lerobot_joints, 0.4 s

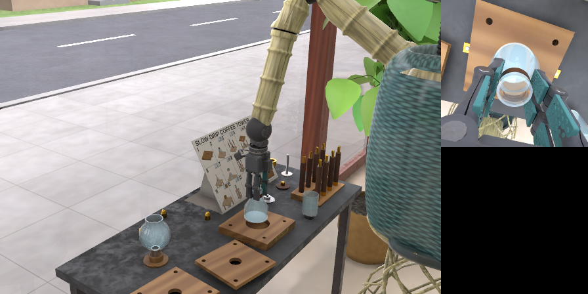R joints 128 0 17 121 -55 -16 69, 590 -89 151, -1 0 -100, -7 -100 0, 38. Torso joints 715. Base. Camera -118 1305 919, 49 -79 -36, -85 -53 1
{"j1.pos": 128.4, "j2.pos": 0.4, "j3.pos": 16.7, "j4.pos": 120.5, "j5.pos": -55.5, "j6.pos": -16.4, "j7.pos": 68.9, "grip.pos": 34, "t1.pos": 714.8, "forward.pos": 0.0, "left.pos": 0.0, "turn_left.pos": 0.0}

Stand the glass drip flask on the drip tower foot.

{"j1.pos": 128.0, "j2.pos": 0.0, "j3.pos": 16.4, "j4.pos": 120.3, "j5.pos": -55.4, "j6.pos": -15.9, "j7.pos": 68.9, "grip.pos": 26, "t1.pos": 715.6, "forward.pos": 0.0, "left.pos": 0.0, "turn_left.pos": 0.0}
